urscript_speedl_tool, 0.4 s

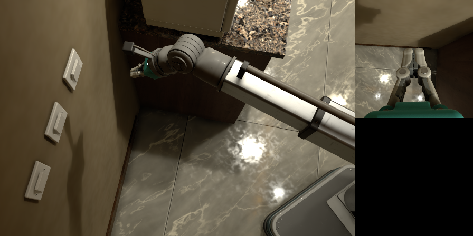R -107 858 391, -67 73 10, 10 -4 99, 0. Camera 2062, 1 95 30, 100 -1 0

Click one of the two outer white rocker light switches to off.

speedl(in_tool([0.134, -0.028, 0.081, -0.09, 0.24, 0.23]), a=5)
rq_move(250)
